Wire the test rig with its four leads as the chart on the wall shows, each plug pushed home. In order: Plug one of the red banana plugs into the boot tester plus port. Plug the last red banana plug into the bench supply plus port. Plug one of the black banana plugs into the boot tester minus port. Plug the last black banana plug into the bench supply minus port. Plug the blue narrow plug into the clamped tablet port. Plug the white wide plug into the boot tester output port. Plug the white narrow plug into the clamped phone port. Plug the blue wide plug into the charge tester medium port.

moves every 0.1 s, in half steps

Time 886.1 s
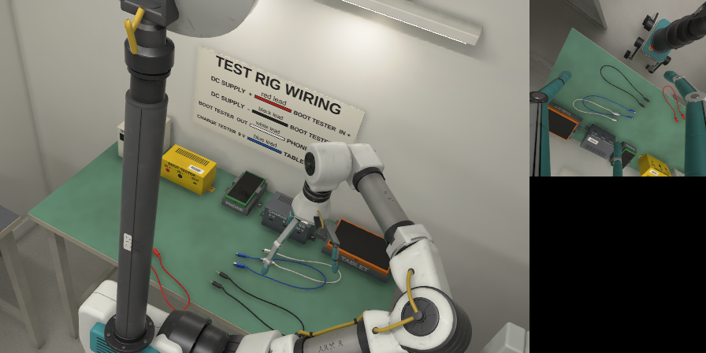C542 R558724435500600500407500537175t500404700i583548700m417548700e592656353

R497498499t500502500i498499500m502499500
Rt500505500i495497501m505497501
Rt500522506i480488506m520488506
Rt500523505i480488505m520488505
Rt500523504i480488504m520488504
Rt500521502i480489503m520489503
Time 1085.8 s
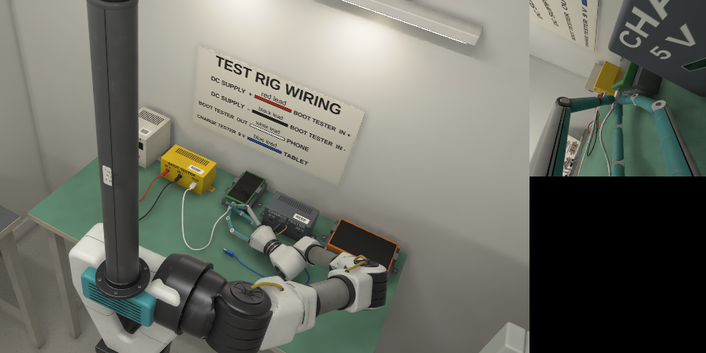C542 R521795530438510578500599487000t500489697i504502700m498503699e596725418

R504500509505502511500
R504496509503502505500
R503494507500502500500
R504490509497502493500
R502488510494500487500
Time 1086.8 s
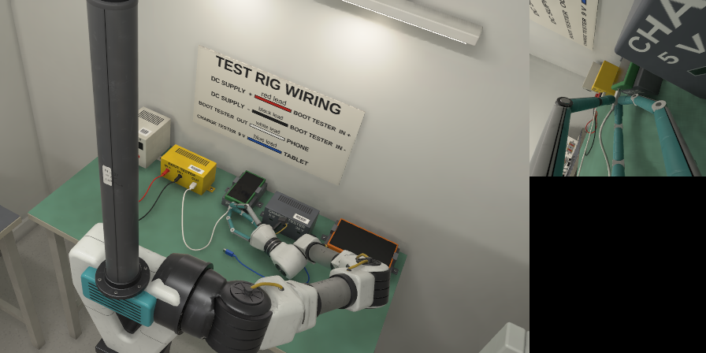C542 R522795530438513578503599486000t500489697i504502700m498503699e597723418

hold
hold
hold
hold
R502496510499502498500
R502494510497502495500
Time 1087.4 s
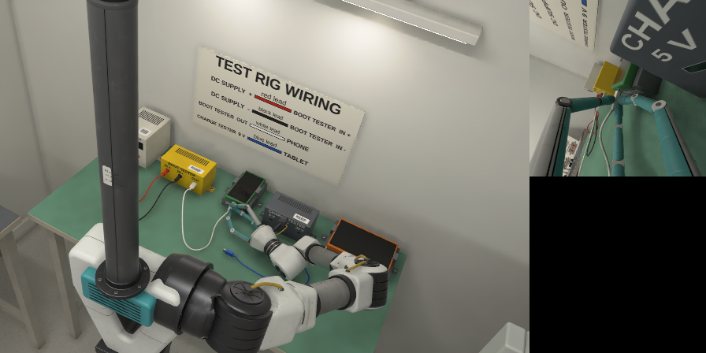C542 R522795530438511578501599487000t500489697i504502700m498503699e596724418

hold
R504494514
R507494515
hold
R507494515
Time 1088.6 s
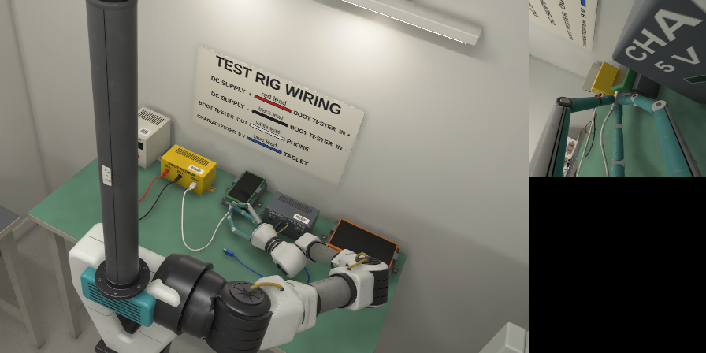C542 R522795531438514578504599485000t500489697i504502700m498503699e596722418

hold
R504494509
R503494505
R501494502
R497494499
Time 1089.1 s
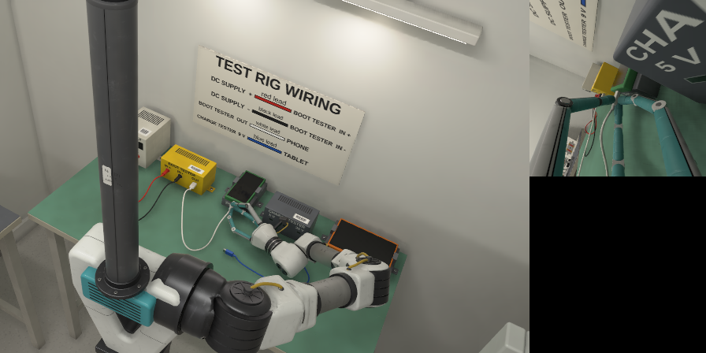C542 R522794531439514578504599485000t500489697i504502700m498503699e597722418

hold
hold
hold
Rt500500498i486492492m510492494
Rt500490499i507504500m491504501
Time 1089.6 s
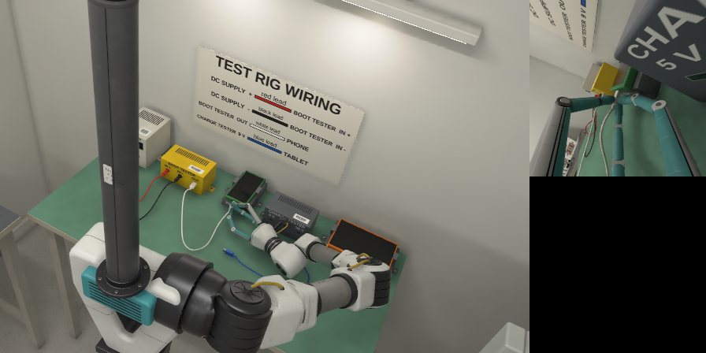C542 R522794531439514578503599485001t500488697i504502700m498503699e597722417

Rt500492498m491504501
Rt500490499
Rt500489501i506503500
Rt500493502
Rt500498502i505502500
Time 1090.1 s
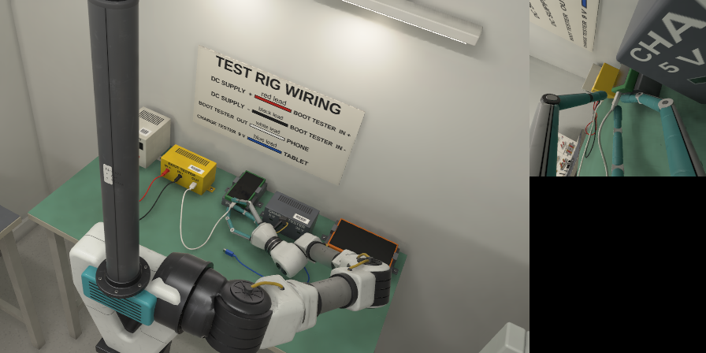C542 R522794531439514578503599485023t500471697i511507699m489506700e597722417

Ri505502501
hold
Rt500501500i504501502
Ri504501503
Ri503500503
Ri502499502
Ri501498500
R499496498i499497498
R505494491i500498497
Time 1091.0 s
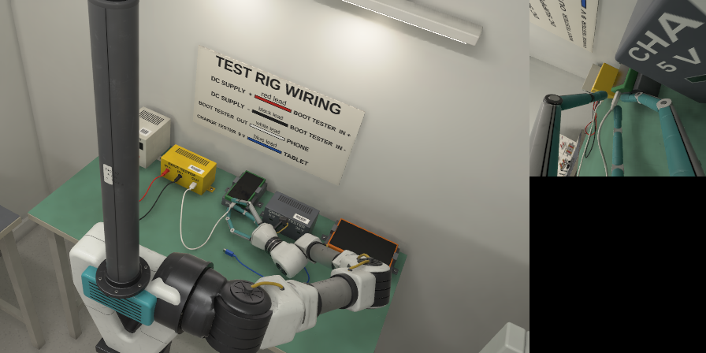C542 R523794531439514578503599485022t500473698i511505700m489506700e597722417

R512492479i502500497
R517484466i502501497
R519472456t500499501i500501500
R517460452t500498501
R510454456t500497501i499501502
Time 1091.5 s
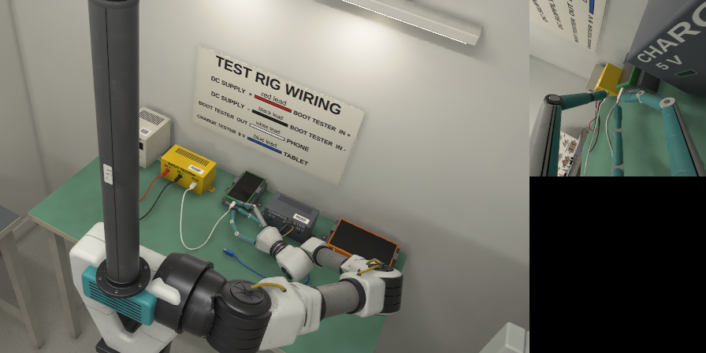C542 R526790524439514578504599485024t500472698i512506698m489507700e602719412

R503462468i499500501
Rt500498501
hold
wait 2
R497496499
R496494502500500496500
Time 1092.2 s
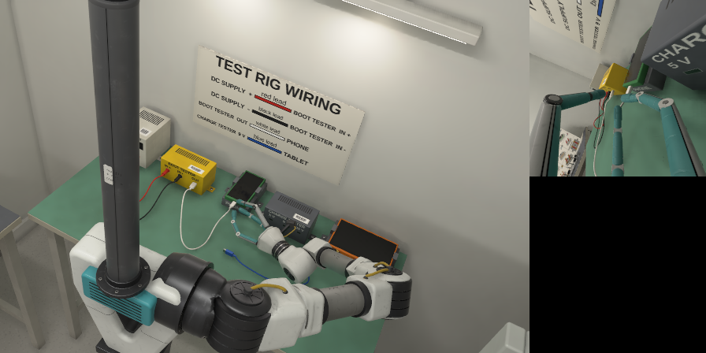C542 R527786522439514578503599485025t500469700i512506699m489507700e605716408

R492486512502500490500
R483476525504502480500
R475462540506502471500
R463448548509502458500
R454434552509498447500e496464529
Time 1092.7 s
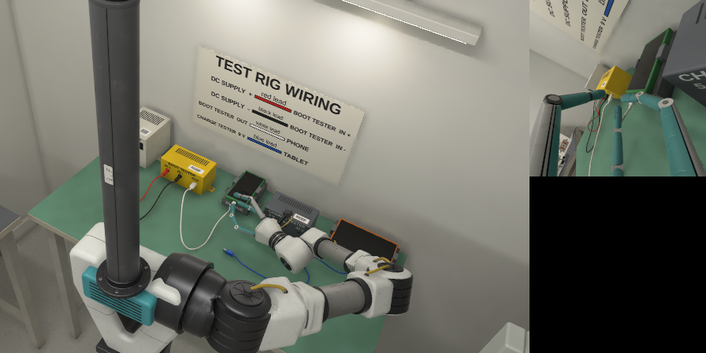C542 R524782527442519579517598488025t500469700i511506699m489506700e604714409

R442426547509494439500e496454533
R435416537508488432500
R430414520506482427500e494444534
R429412500504476423500e493442532
R429414480504468423500e492440530
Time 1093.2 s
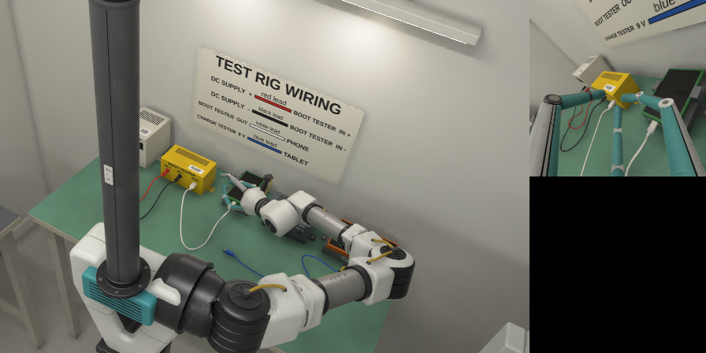C542 R513768534449540576558582496025t500469700i512506699m489506700e603706415

R433420461501464427500e491438528
R439428449501462431500e493444523
R447438443499462441500e493450519
R460450448499466450500e495462513
R473464457498474463500e497472508
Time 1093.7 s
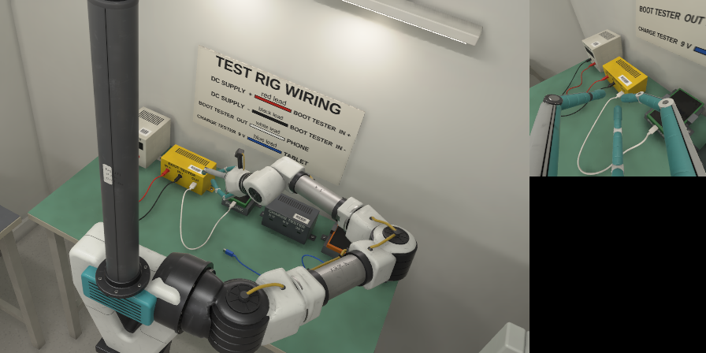C542 R503756525454560565586549515025t500469700i512506699m489506700e602696420

R482476471500482476500e501484502
hold
R494494492499496494500
hold
hold
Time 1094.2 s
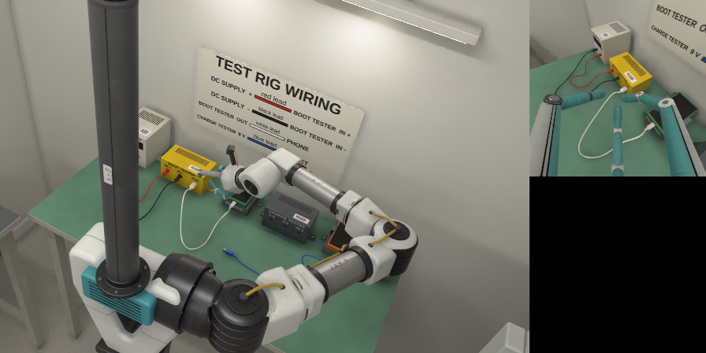C542 R501754521456566562589539521025t500469700i512506699m489506700e601693421

hold
R507504490498492496500
R518514481498482490500
R533528467496468482500
R545538455493456477500
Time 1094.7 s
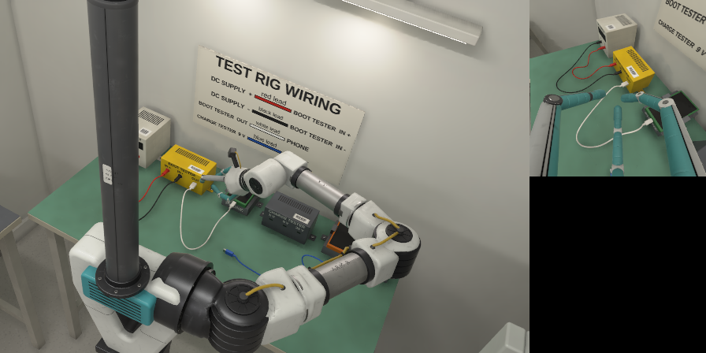C542 R504757518454569556589535530025t500469700i512506699m489506700e602693419

R556548445490444469500
R563556436490436465500
R567560431496430462500
R568566424502426462500
R570568423506426462500
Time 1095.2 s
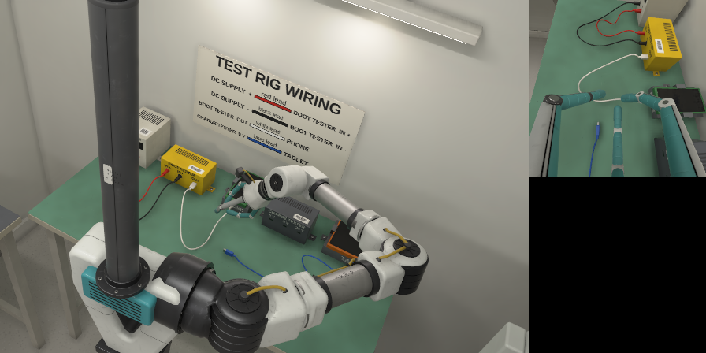C542 R517769504453582533574516565025t500469700i512506699m489506700e606697412

R569576421509430463500
R562582429507442468500
R553584438506458475500e514520463
R539576451504472485500e513518465
R530560464504482489500
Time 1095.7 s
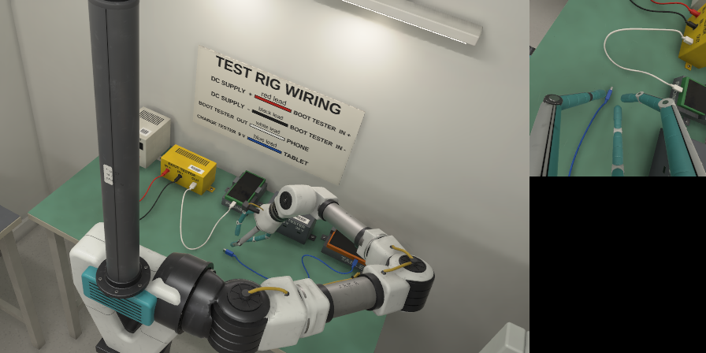C542 R529785491459588523551501586025t500469700i512506699m489506700e609701405

R518540476
hold
R502506495499498498500
hold
R497498499
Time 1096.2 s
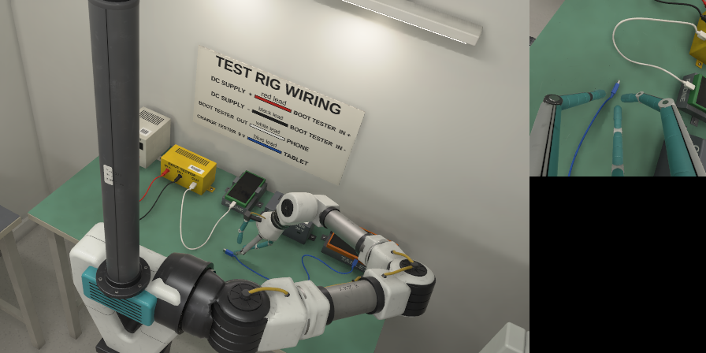C542 R531789488460589522548500588025t500469700i512506699m489506700e610702403

hold
Ri494497500m506497500
hold
hold
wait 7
R492506502
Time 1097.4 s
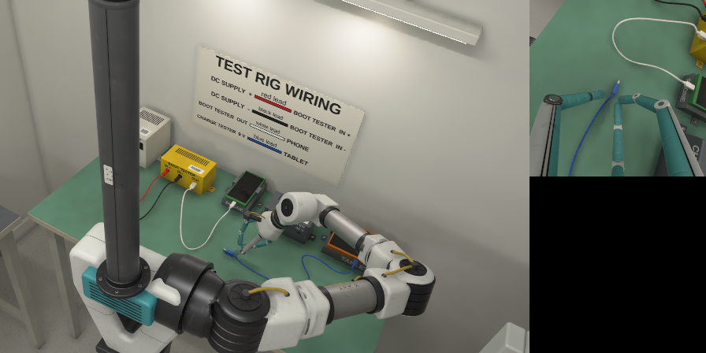C542 R531789489460589522548500588017t500469700i506504699m494504700e610702403

R486516504
R478532510
R473542513
R473548513
R476548511
